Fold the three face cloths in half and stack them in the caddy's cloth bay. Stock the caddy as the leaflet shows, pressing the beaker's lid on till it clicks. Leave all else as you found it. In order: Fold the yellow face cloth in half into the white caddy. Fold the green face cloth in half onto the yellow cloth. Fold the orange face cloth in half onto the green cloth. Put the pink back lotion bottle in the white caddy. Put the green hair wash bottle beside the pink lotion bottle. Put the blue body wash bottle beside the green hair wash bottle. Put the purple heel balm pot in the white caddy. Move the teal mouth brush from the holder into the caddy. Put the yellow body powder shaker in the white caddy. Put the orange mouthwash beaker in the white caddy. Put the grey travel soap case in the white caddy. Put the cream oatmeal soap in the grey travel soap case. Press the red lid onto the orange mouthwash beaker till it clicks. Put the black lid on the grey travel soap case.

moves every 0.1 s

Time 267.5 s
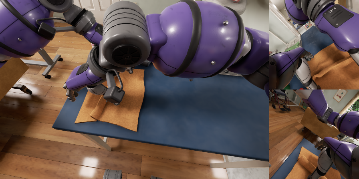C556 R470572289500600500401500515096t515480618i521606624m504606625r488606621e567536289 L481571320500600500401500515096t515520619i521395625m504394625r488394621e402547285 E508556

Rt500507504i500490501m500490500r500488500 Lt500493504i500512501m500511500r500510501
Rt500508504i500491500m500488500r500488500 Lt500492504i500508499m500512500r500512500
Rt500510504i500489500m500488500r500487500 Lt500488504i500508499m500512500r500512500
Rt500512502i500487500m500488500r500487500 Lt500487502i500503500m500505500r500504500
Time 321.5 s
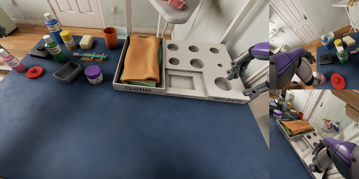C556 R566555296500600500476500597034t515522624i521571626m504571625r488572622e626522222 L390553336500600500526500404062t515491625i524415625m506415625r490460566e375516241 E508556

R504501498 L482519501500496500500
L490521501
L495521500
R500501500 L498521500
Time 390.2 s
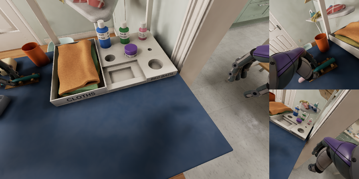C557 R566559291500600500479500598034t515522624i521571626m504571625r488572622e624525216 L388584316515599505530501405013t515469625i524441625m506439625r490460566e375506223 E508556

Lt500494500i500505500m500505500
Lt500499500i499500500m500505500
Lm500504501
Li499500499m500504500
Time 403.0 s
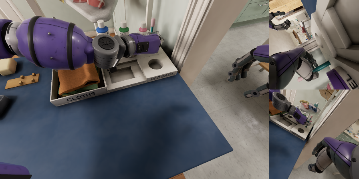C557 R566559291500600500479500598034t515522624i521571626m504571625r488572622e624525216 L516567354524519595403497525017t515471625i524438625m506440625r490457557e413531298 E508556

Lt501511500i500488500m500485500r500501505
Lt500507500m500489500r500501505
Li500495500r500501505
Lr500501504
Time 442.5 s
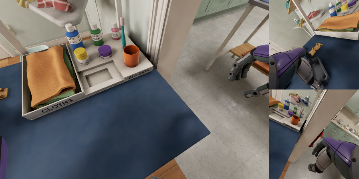C555 R569557295500600500478500598034t515522624i521571626m504571625r488572622e628523220 L376581271500600500516500401083t515502625i523402627m506405625r490460563e404564186 E508556

Lt500487501i500503501r500500497
Lr500500497
Lr500499497
hold
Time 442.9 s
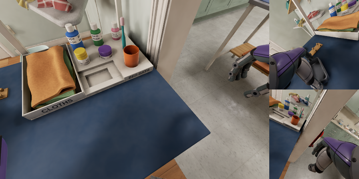C555 R569557295500600500478500598034t515522624i521571626m504571625r488572622e628523220 L376581271500600500516500401083t515502625i523402627m506405625r490459559e404564186 E508556

Lr500499497
L500497500
L500494500
L500490501t499487501r500499499
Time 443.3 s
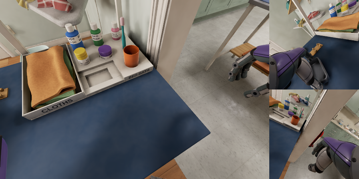C555 R569557295500600500478500598034t515522624i521571626m504571625r488572622e628523220 L376580271500600500516500401083t515502625i523402627m506405625r490458557e404563186 E508556

L501487501
L501485501
L501486502
L500491501
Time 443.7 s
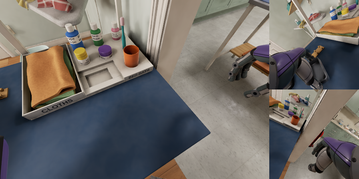C555 R569557295500600500478500598034t515522624i521571626m504571625r488572622e628523220 L376574272500600500516500401083t515502625i523402627m506405625r490458556e401561188 E508556

hold
hold
hold
L506494509500505500500
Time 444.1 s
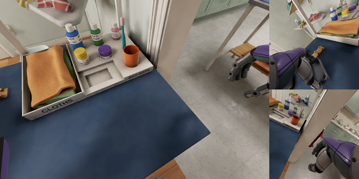C555 R569557295500600500478500598034t515522624i521571626m504571625r488572622e628523220 L377573272500600500516500401083t515502625i523402627m506405625r490458556e401561188 E508556

L512487518500511500500
L514484522500513500500
L515484521500513500500
L516485521500513500500
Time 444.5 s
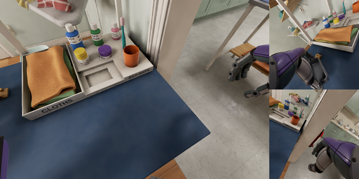C555 R569557295500600500478500598034t515522624i521571626m504571625r488572622e628523220 L383567281500600500497500400083t515502625i523402627m506405625r490458556e394557194 E508556

L518486522500513499500
L521489522500514499500
L524491522501516500500
L527492522501516500500
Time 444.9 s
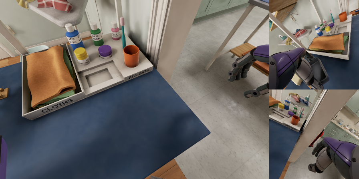C555 R569557295500600500478500598034t515522624i521571626m504571625r488572622e628523220 L392562290500600500476500403083t515502625i523402627m506405625r490458556e387553204 E508556

L528493522500516500500
L529494522500516500500
L529495522500516499500
L530495521500517499500
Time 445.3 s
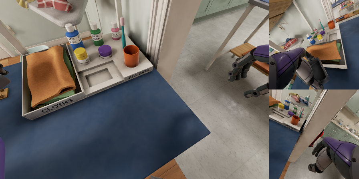C555 R569557295500600500478500598034t515522624i521571626m504571625r488572622e628523220 L404560299500600499454499411083t515502625i523402627m506405625r490458556e381547214 E508556

L531495519501516500500
L535496517501514500500
L538498515500512500500t501487501r500499500
L540500514500512500500
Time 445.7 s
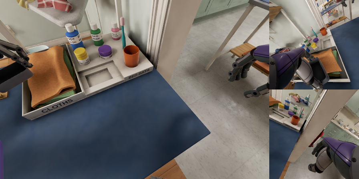C555 R569557295500600500478500598034t515522624i521571626m504571625r488572622e628523220 L419558306499600499437499422083t515502625i523402627m506405625r490457556e378541226 E508556

L542500513500512499500
L543500512501511499500
L542500511501511499500
L542501511500511500500
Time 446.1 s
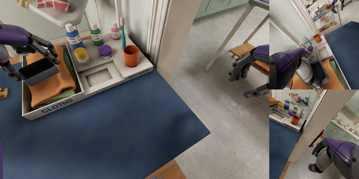C555 R569557295500600500478500598034t515522624i521571626m504571625r488572622e628523220 L436559312500600500425500434083t515502625i523402627m506405625r490457556e376533238 E508556

L542501512500511500500
L540502512500511499500
L539503512501511499500
L534506511501508499500
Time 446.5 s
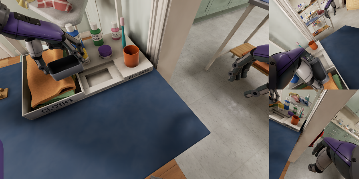C555 R569557295500600500478500598034t515522624i521571626m504571625r488572622e628523220 L453560317499600500416499446083t515502625i523402627m506405625r490457556e378521253 E508556

L530508510500505499500
L526510510500504499500e511487526
L524512510501504500500e510493524
L521512509501503500500e510494521
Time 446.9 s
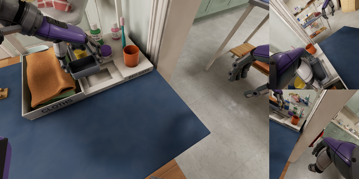C555 R569557295500600500478500598034t515522624i521571626m504571625r488572622e628523220 L464564321499600500413499451083t516502625i523402627m506405625r490457556e383515264 E508556

L519512508500503500500
L513512505
L508513503t499488501
L504513502501500499500
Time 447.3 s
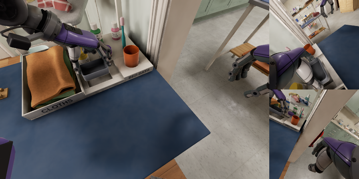C555 R569557295500600500478500598034t515522624i521571626m504571625r488572622e628523220 L469569323499600499412499453083t515502625i523402627m506405625r490457556e386513271 E508556

L501513501
L500512500
L501511500
L501508500
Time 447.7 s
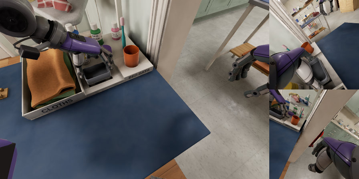C555 R569557295500600500478500598034t515522624i521571626m504571625r488572622e628523220 L469574323500600500412500453083t515502625i523402627m506405625r490457556e387514272 E508556

hold
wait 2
L500500501
L500502501
L500503501
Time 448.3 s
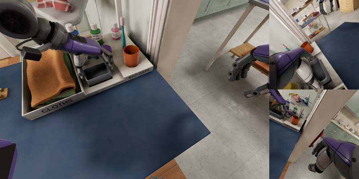C555 R569557295500600500478500598034t515522624i521571626m504571625r488572622e628523220 L469575323500600500412500453083t515502625i523402627m506405625r490457556e387514272 E508556

L500504501
L500504501
L500505500
L500505500
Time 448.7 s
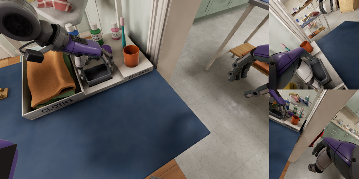C555 R569557295500600500478500598034t515522624i521571626m504571625r488572622e628523220 L469577323500600500412500453083t515502625i523403627m506405625r490457556e387514272 E508556

L500505500
L500499500
hold
hold
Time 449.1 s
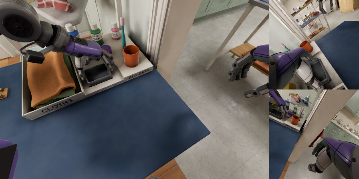C555 R569557295500600500478500598034t515522624i521571626m504571625r488572622e628523220 L469577323500600500412500453083t515502625i523403627m506406625r490457556e387514272 E508556

hold
hold
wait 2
L500499499
L501499497
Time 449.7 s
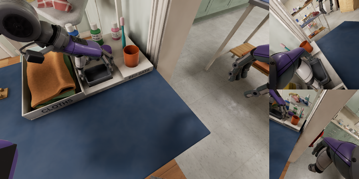C555 R569557295500600500478500598034t515522624i521571626m504571625r488572622e628523220 L469577323500600500412500453083t515502625i523403627m506406625r490457556e387514272 E508556

L501500497
L501500498498500500500
L500501501495500498500
L499501502493500496500
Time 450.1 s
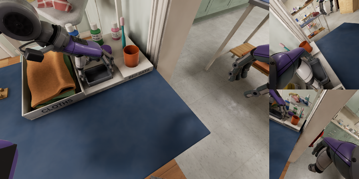C555 R569557295500600500478500598034t515522624i521571626m504571625r488572622e628523220 L470577322502600496412500453083t515502625i523403627m506406625r490457556e387514273 E508556

L498501503492500495500
L498501503494500496500t501487501
L499503502
L500504500499500500500
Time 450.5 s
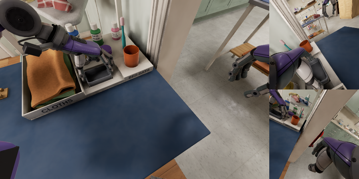C555 R569557295500600500478500598034t515522624i521571626m504571625r488572622e628523220 L469578323506599489412500453083t515502625i523403627m506406625r490457556e388515273 E508556

L500504500
L500504500
L500505500
hold
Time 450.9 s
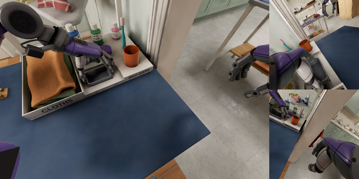C555 R569557295500600500478500598034t515522624i521571626m504571625r488572622e628523220 L470579323506599489412501453083t516502625i523403627m506406625r490457556e388515274 E508556

L500500500
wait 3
L500500500
hold
Lt499492501i500501500m500505500
L501500500t500499500i500501500m500501500
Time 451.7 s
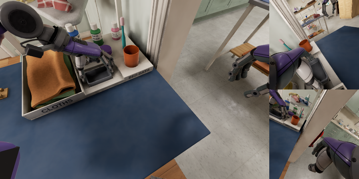C555 R569557295500600500478500598034t515522624i521571626m504571625r488572622e628523220 L469579323506599489412500453083t516502625i523403627m506406625r490457556e388515274 E508556

Lt500501500i500499500m500499500
Lt500501500i500498499m500498500
Lm500498500
hold
Li500497499
hold
L500499500t501499501i500496499
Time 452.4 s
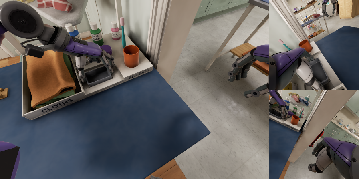C555 R569557295500600500478500598034t515522624i521571626m504571625r488572622e628523220 L470579323506599489412500453087t515505624i523404627m506404625r490457556e388515274 E508556

L500496500
L500493500t501498501i500496499
L500491500t500499500i500498499m500499500
L500489500t500501500i500501500m500498500r500501501
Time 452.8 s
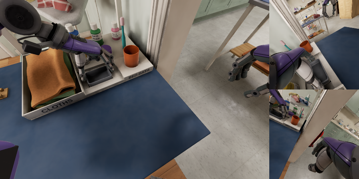C555 R569557295500600500478500598034t515522624i521571626m504571625r488572622e628523220 L470576323506599489412500453087t516504625i523400626m506403625r490457556e388514274 E508556

L500488499502499501500t499502499i500501500m500496500r500502504
L500486498504499502500t499502499i501499500r500503506
L499485497505499503500i501499500r500502506
L498484498504499503500r500501505
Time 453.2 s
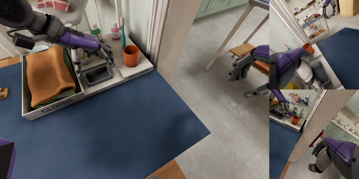C555 R569557295500600500478500598034t515522624i521571626m504571625r488572622e628523220 L470571322504600493412500452091t515506624i524400626m506400625r490460562e387513272 E508556

L497483498504497502500t500501500i500500499r500500504
L496482497503496502500
L495481497503495502500
L494483498502496502500
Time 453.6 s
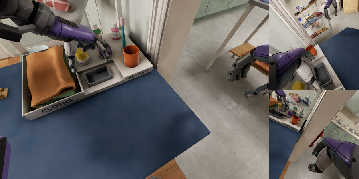C555 R569557295500600500478500598034t515522624i521571626m504571625r488572622e628523220 L468563322501600498415500448092t515507624i524400625m506400625r490460566e386511268 E508556

L497491499
L499497499
L500500500500500500500
hold
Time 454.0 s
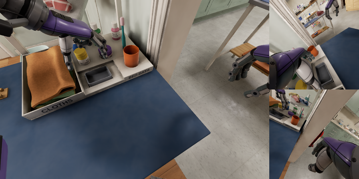C555 R569557295500600500478500598034t515522624i521571626m504571625r488572622e628523220 L467561321500600500416500446092t515507624i524400625m506400625r490460566e385511267 E508556

L493500499500498500500
L477499495500492500500
L461499491500487500500
L456499490501486500500
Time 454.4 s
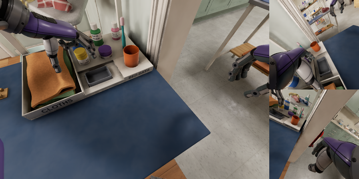C555 R569557295500600500478500598034t515522624i521571626m504571625r488572622e628523220 L456560319500600500423500436092t515507624i524400625m506400625r490460566e381516259 E508556

L455499490500485500500
L455499490500485501500
L455499490500485501500
L454499490500485501500e498528465
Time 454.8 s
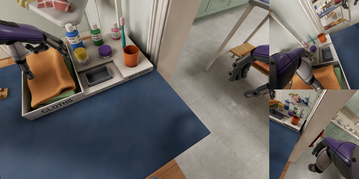C555 R569557295500600500478500598034t515522624i521571626m504571625r488572622e628523220 L437560315500600501439501421092t515507624i524400625m506400625r490460566e376530243 E508556

L455499491500485500500e500524466
L456500492499485501500
L457500493499485501500
L460501496500485501500
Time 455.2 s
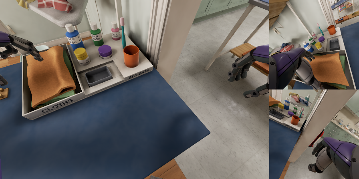C555 R569557295500600500478500598034t515522624i521571626m504571625r488572622e628523220 L419560312500600500457501410092t515507624i524400625m506400625r490460566e377540230 E508556

L462502498500484501500
L464502499500484500500
L464503500500484500500
L465503501500484501500
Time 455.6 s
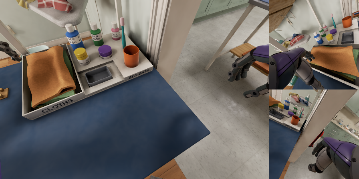C555 R569557295500600500478500598034t515522624i521571626m504571625r488572622e628523220 L404561311500600501479501402092t515507624i524400625m506400625r490460566e379545224 E508556

L464504501500483501500
L465504501500484501500e501501492
L464504500500484500500e501499493
L465503501500484500500
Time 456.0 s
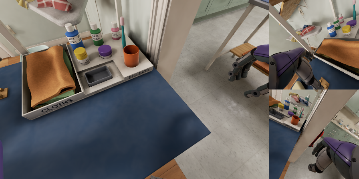C556 R567558293500600500479500598034t515522624i521571626m504571625r488572622e625525218 L387564310500600501502501400092t515507624i524400625m506400625r490460566e377547220 E508556

L465503501500483500500
L465504500500484501500
L464504500500484501500
L466505501500484501500
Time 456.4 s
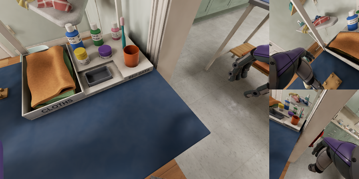C555 R569557295500600500478500598034t515522624i521571626m504571625r488572622e628523220 L374564312500600501525501403092t515507624i524400625m506400625r490460566e380546219 E508556

L466507502500484500500
L467509503500485500500
L469511503500485501500
L473513503500485501500
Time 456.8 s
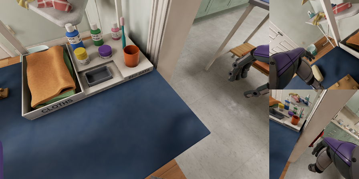C555 R569557295500600500478500598034t515522624i521571626m504571625r488572622e628523220 L361568313500600500546500411092t515507624i524400625m506400625r490460566e379546221 E508556

L477514503500487501500
L484513503
L489511502
L495510500500500500500
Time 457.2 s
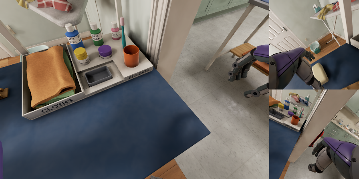C555 R569557295500600500478500598034t515522624i521571626m504571625r488572622e628523220 L355573314499600500554500416092t515507624i524400625m506400625r490460566e379545222 E508556

L498510500
L499511500e500499497
L499511500
L500511500
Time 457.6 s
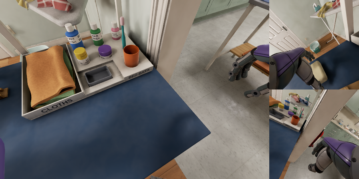C556 R567558293500600500479500598034t515522624i521571626m504571625r488572622e625525218 L353579313500600500553500415092t515507624i524400625m506400625r490460566e377547220 E508556

L500510500
L500506500
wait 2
Lt500498500i500503500m500501500
Lt500494500i500506500m500505500
